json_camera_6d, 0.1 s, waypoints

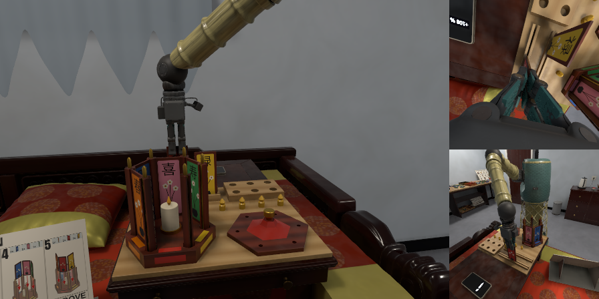R -143 -2 862, 2 97 25, 15 25 -96, 3. Base. Camera 599, -1 -97 -25
{"arm": {"position": [-0.143, -0.002, 0.862], "rotation": [0.988, -0.054, 0.142, 0.151, 0.248, -0.957], "gripper": 0.003}, "base": [0.000, 0.000, 0.000]}

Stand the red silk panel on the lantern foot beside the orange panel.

{"arm": {"position": [-0.145, -0.090, 0.840], "rotation": [0.988, -0.055, 0.142, 0.151, 0.248, -0.957], "gripper": 0.000}, "base": [0.000, 0.000, 0.000]}
